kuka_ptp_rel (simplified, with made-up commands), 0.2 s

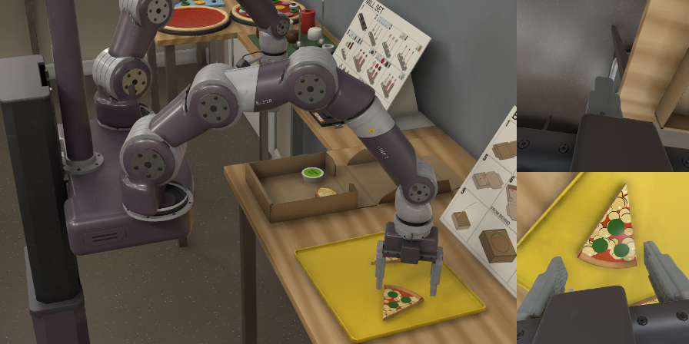R joints 22 47 17 78 0 38 97, 497 -362 986, 0 0 -100, -87 49 0, 90. L joints 20 27 24 88 0 40 -20, 458 332 1064, 0 0 -100, -1 -100 0, 0. Torso joints 836. Base. Camera -118 -1418 1896, 25 84 -49, 96 -30 -1

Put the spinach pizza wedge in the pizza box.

R: PTP_REL {A1 0.32, A2 -0.13, A3 0.40, A4 0.38, A5 0.40, A6 -0.94, A7 -3.85}
L: GRIP(0.3)
